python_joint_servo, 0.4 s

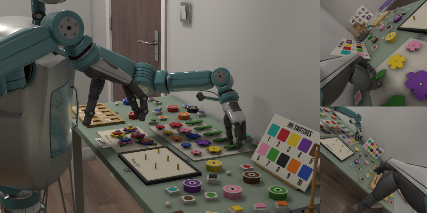R joints 106 98 -66 136 -76 74 -168, 362 -324 263, 0 0 -100, 86 50 0, 96, tips 15 -12 123, 21 106 124, 4 106 125. L joints 65 25 -36 56 73 -71 -51, 648 207 22, 2 -3 -100, -50 87 -4, 12, tips 15 -27 125, 15 -66 125, 6 -44 74. Torso joints 243. Base. Camera 562 -1302 564, -10 96 -27, 99 10 0
right.servo_j([1.844, 1.705, -1.149, 2.376, -1.325, 1.290, -2.938])
right.gripper.move(0.096)
right.move_thumb(0.015, -0.012, 0.123)
right.move_index(0.021, 0.106, 0.124)
right.move_middle(0.004, 0.106, 0.125)
left.servo_j([1.138, 0.433, -0.636, 0.978, 1.268, -1.242, -0.887])
left.gripper.move(0.012)
left.move_thumb(0.015, -0.027, 0.125)
left.move_index(0.015, -0.066, 0.125)
left.move_middle(0.006, -0.044, 0.074)
torso.move(0.243)
base.move(0.000, 0.000, 0.000)

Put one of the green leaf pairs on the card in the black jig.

left.servo_j([1.138, 0.434, -0.636, 0.978, 1.268, -1.243, -0.886])
left.gripper.move(0.003)
left.move_thumb(0.015, -0.034, 0.125)
left.move_index(0.015, -0.061, 0.125)
